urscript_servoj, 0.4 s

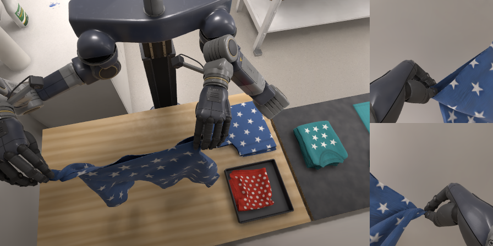R joints 74 86 -32 98 94 -66 0, 495 -314 1377, 66 29 -70, 64 28 72, 0, tips 15 41 125, 22 52 126, 9 53 127, -13 47 122, -28 49 109. L joints 20 90 -36 112 40 -91 43, 496 29 1357, 63 -28 -73, -68 25 -69, 0, tips 15 -42 124, 22 -51 126, 4 -47 125, -13 -47 122, -28 -49 110. Torso joints 606. Base. Camera 645 -47 1852, -39 10 -92, 22 97 1
servoj([1.2901, 1.4929, -0.5519, 1.7049, 1.6415, -1.1440, 0.0007]) # right
rq_move(255) # right
set_thumb([0.015, 0.041, 0.125]) # right
set_index([0.022, 0.052, 0.126]) # right
set_middle([0.009, 0.053, 0.127]) # right
set_ring([-0.013, 0.047, 0.122]) # right
set_little([-0.028, 0.049, 0.109]) # right
servoj([0.3576, 1.5708, -0.6287, 1.9517, 0.6946, -1.5952, 0.7483]) # left
rq_move(255) # left
set_thumb([0.015, -0.042, 0.124]) # left
set_index([0.022, -0.051, 0.126]) # left
set_middle([0.004, -0.047, 0.125]) # left
set_ring([-0.013, -0.047, 0.122]) # left
set_little([-0.028, -0.049, 0.110]) # left
set_torso([0.606])
set_base([0.000, 0.000, 0.0000])

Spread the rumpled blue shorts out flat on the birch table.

servoj([1.3106, 1.4909, -0.5793, 1.7561, 1.5724, -1.1309, 0.0764]) # right
set_thumb([0.021, 0.082, 0.100]) # right
set_index([0.018, 0.027, 0.113]) # right
set_middle([0.005, 0.039, 0.119]) # right
servoj([0.3525, 1.6065, -0.6456, 1.9500, 0.6587, -1.6124, 0.7499]) # left
rq_move(253) # left
set_thumb([0.021, -0.081, 0.100]) # left
set_index([0.018, -0.026, 0.113]) # left
set_middle([0.005, -0.035, 0.118]) # left
set_ring([-0.013, -0.048, 0.121]) # left
set_little([-0.027, -0.050, 0.110]) # left
set_base([0.000, 0.000, 0.0001])
